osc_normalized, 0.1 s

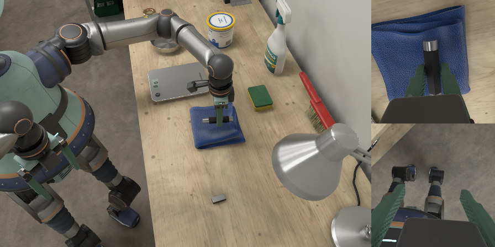R 315 -94 237, 0 0 -100, 0 -100 0, 80. L 475 364 70, 0 0 -100, 59 -81 0, 21. Camera 786 -198 889, -38 48 -79, 83 56 -6

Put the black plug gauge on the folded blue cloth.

[0.000, 0.000, 0.000, 0.000, 0.000, 0.000, -1.00, 0.028, -0.054, -0.069, -0.001, 0.000, 0.011, 1.00]
